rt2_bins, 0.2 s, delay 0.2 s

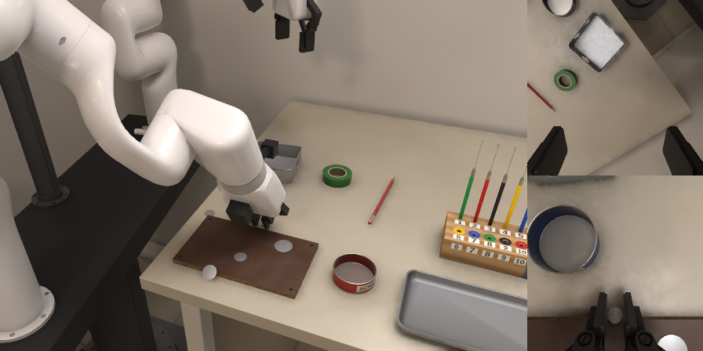R 464 -126 37, 7 46 -88, 99 -14 0, 15. L 463 164 270, 0 -1 -100, -66 75 -1, 89. Camera 635 -772 566, -21 81 -55, 97 24 -1

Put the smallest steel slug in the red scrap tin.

0 128 128 131 128 128 128 228 128 128 128 128 128 128 0
